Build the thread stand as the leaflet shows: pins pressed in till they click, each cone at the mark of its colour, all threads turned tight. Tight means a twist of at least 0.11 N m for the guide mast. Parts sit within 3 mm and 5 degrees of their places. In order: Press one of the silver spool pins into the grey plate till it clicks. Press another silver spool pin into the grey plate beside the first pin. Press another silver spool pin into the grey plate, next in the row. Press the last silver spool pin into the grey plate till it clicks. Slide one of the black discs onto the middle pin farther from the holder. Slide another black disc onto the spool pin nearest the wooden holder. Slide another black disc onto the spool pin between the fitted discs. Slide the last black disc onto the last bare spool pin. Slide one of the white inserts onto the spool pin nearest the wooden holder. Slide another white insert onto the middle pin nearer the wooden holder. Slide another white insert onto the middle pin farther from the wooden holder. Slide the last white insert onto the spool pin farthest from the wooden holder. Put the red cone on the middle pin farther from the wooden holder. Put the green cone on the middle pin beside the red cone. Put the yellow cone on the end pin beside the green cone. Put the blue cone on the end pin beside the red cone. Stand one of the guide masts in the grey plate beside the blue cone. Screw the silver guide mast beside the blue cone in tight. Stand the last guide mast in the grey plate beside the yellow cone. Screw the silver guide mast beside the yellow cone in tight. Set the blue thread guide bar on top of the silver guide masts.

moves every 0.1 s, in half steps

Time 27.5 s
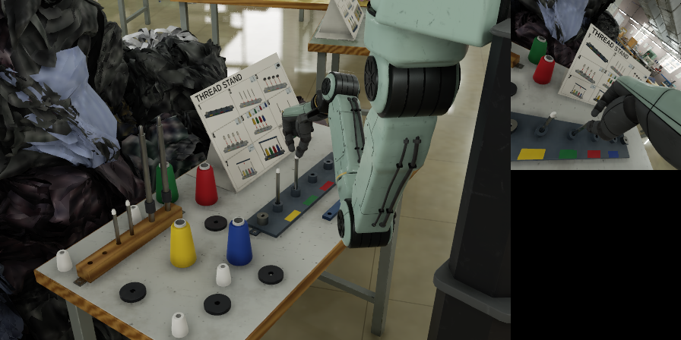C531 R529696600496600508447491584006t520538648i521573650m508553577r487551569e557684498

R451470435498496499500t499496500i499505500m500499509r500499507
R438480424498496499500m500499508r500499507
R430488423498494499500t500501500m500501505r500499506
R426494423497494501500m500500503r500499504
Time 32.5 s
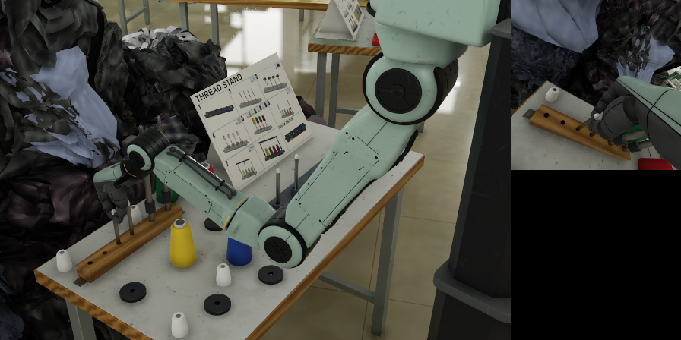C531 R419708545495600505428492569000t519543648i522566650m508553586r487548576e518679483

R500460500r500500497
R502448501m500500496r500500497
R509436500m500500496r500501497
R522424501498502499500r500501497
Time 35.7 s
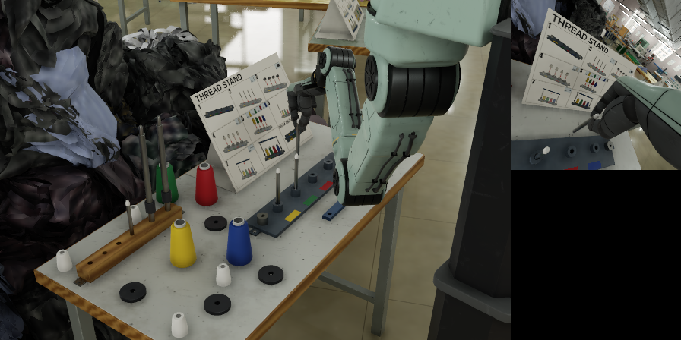C531 R534691625497600506458493591000t519543648i522566650m508554576r487552567e557672519

hold
hold
R498500499
hold
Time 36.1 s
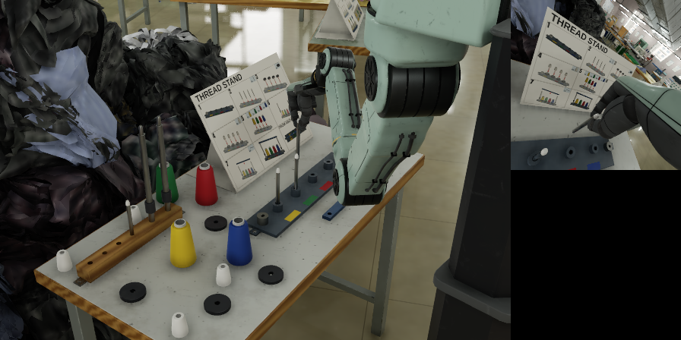C531 R534691626497600507458493591000t519543648i522566650m508554576r487552567e557672519

R498500499t503512496i502489496
R498500499
R498500499
hold
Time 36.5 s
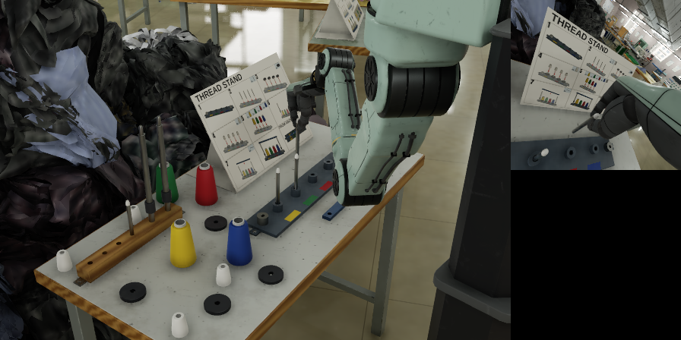C531 R534691626497600507458492591000t520543648i522566650m508554576r487552567e557672518

hold
R512508494
R527516489
R544520481
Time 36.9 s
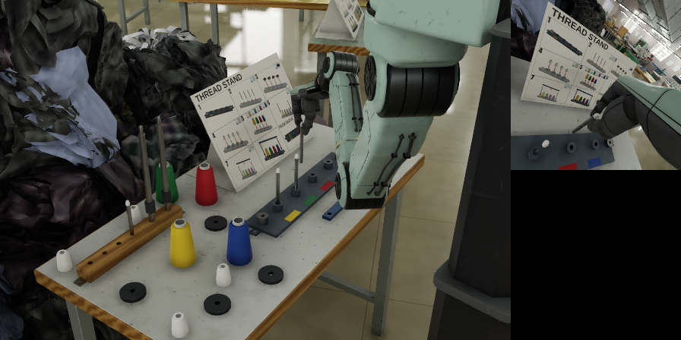C531 R538693624497600507458492591000t520543648i522566650m508554576r487552567e558673517

R552520478
R539524483
R518524491
R506524496
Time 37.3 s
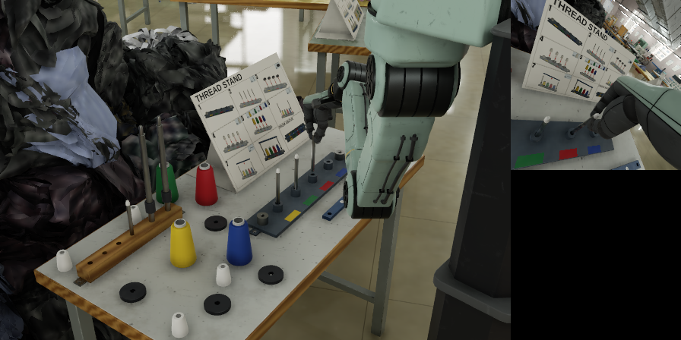C531 R545699621497600507458492591000t520543648i522566650m508554576r487552567e561676512

R500522500
R500520500
R500518500
R500512500
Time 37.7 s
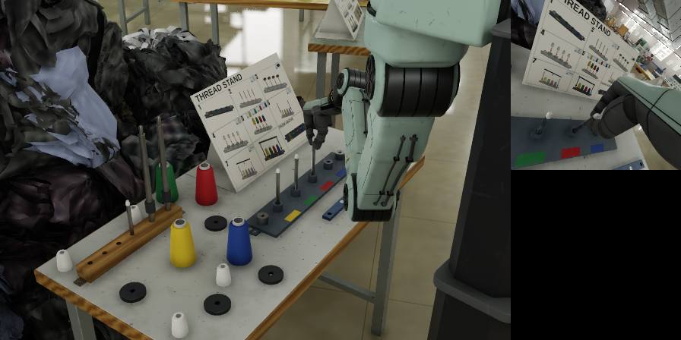C531 R545703621497600507458493591000t520543648i522566650m508554576r487552567e561677511

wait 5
R500498500
hold
hold
hold
R501506498t503519493i503481492m500500501r500500501
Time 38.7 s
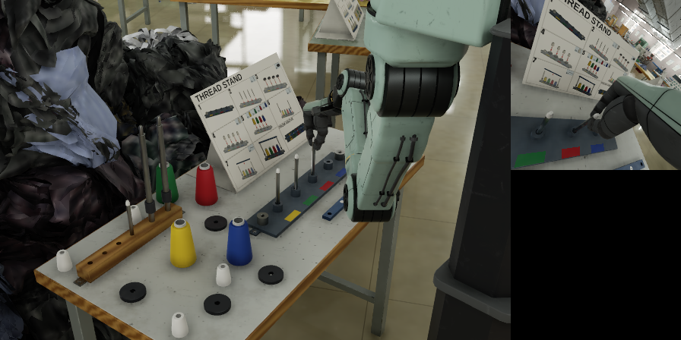C531 R545703621497600507458493591000t520543648i522566650m508554576r487552567e561677511

R501514498t504527489i505474488
R500518500t504528489i505474488
R500516500i505473488m500500499
R500514500r500500499
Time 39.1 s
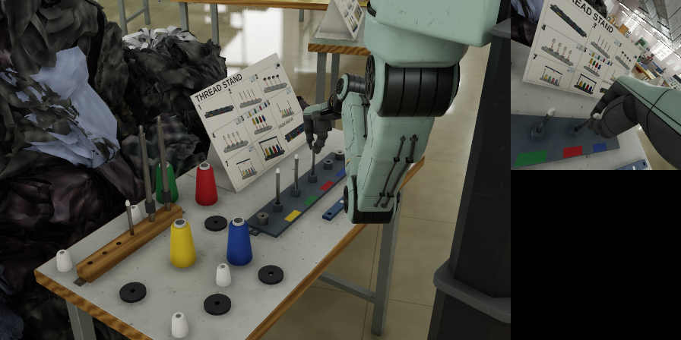C531 R545706621497600507458492591000t520544648i522566650m508554577r487552568e561678510

R501516498
R501518498
R498522499
hold
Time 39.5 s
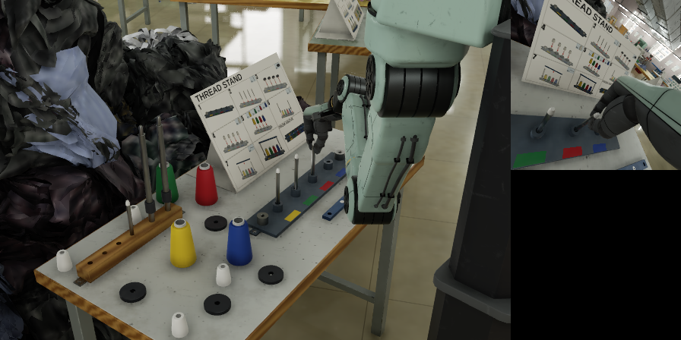C531 R545707621497600508458491591000t519545648i522566650m508554576r487552567e561678510

R499518497
R499508497
R499500497
R499500497
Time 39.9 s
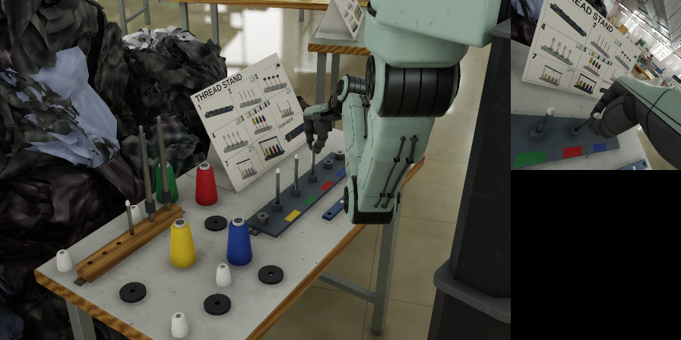C531 R545707621497600507458492591000t519545648i522566650m508554576r487552567e561678510

R499500497
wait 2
Rt503513495i502485494
R499498497t501500500i500499500
R499494497t500499500i500501500
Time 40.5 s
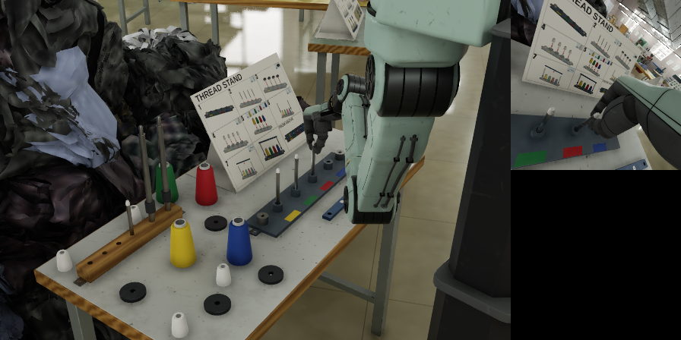C531 R545706621497600507458492591000t519544648i522567651m508554576r487552567e561678510

R498490499
R500478500t500499500i500500499
R497464501
R491442505t501496500i500504500m500500501r500500501
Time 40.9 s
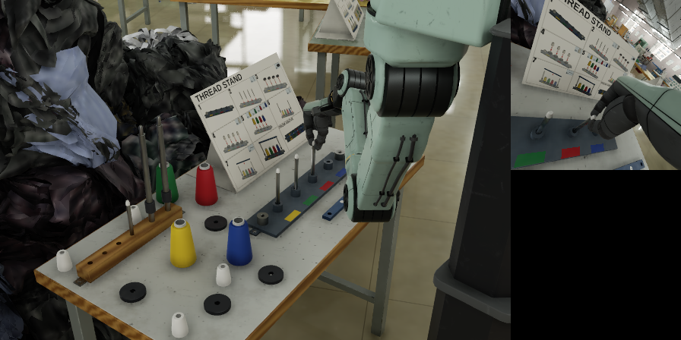C531 R545702621497600507458492591000t518542648i522569650m508554576r487552567e561677511

R479426508t501492500i499509499m500500502r500498506
R457422517t501493500i499507500m500499508
R433430526t500497501m500499505r500499506
R416438529500502500500m500499508r500499506
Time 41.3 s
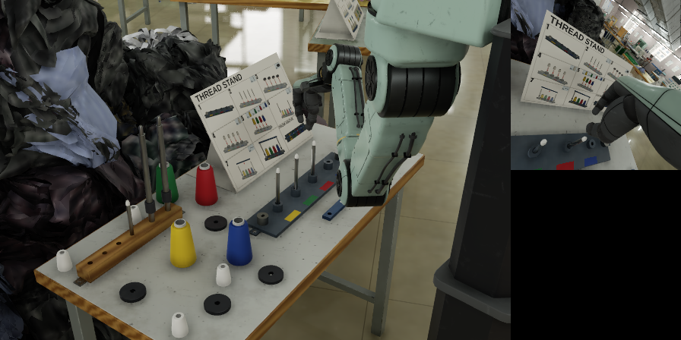C531 R536686625497600507458492591011t519535648i521577650m508553582r487550573e557671519

R408448525500506500500t500501500m500500506r500499506
R405454519500514500500m500500506r500499504
R404456516500522500500
R399460512502528501500i500499500m500500502
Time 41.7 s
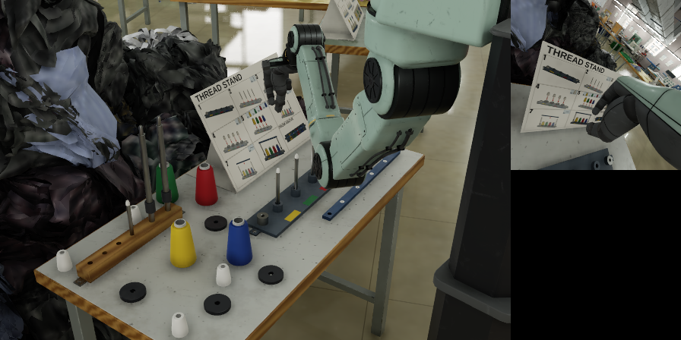C531 R515675629498600507468493595009t519536648i521577650m508552589r487549579e545664526

R397464507502530501500
R397466498500532500500
R398466492500534500500
R397468484501536498500
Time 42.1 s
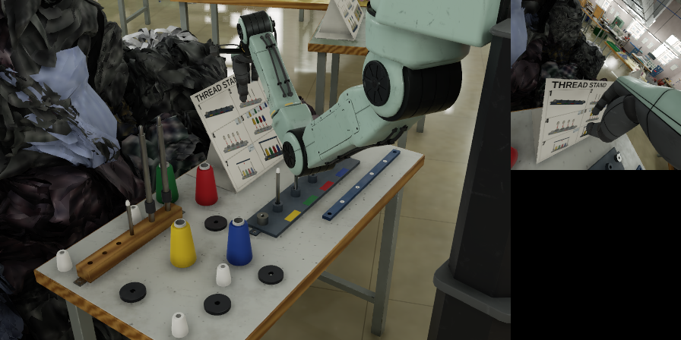C531 R492668629499600507492493599009t519536648i521576650m508552589r487549579e529657529

R398470478501534498500
R399470470501530498500
R403472463502528501500
R407474454502522501500
